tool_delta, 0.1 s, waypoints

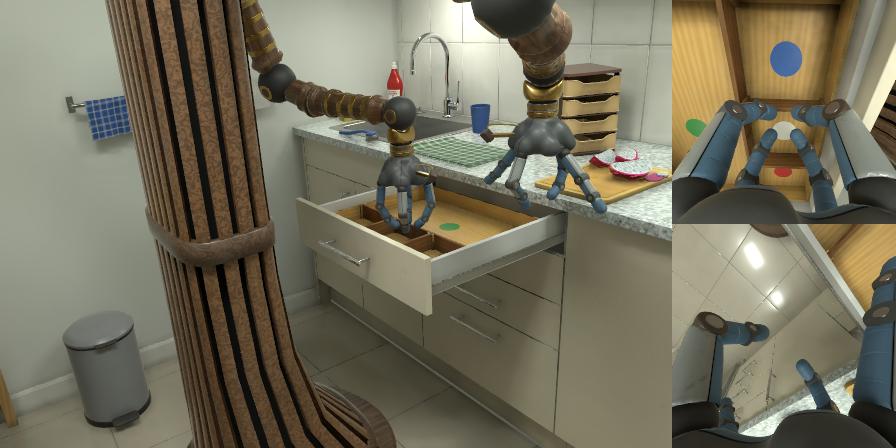R 403 429 1187, 1 100 0, 84 -1 54, 62, tips 0 -41 172, 143 0 160, 0 40 172, -146 0 158. L 138 542 1403, 2 100 0, -20 1 -98, 36, tips 0 28 179, 27 0 178, 0 -28 179, -28 0 179. Base. Camera 1413, -3 35 93, 100 8 0

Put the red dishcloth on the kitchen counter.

R501500500499500500499i503500497m500500500r500500501 L500500487501499501499t500500500i500500500m500500500r500500500 B500500500
